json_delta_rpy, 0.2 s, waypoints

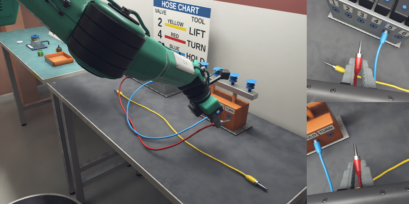R 547 -535 100, 51 -14 -85, -25 -97 1, 13. L 542 -50 104, 49 13 -86, 25 -97 -1, 14. Base. Camera -83 -1027 581, 54 70 -47, 79 -61 0

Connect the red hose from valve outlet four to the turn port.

{"right": {"position": {"x": 14.8, "y": 24.0, "z": -1.4}, "rotation": {"roll": 0.1, "pitch": 0.0, "yaw": 9.0}, "grip": 0.00}, "left": {"position": {"x": 15.5, "y": -2.5, "z": 1.1}, "rotation": {"roll": -0.4, "pitch": 0.3, "yaw": -8.5}, "grip": 0.00}, "base": {"forward": 0.2, "left": 0.0, "turn_left": 0.0}}
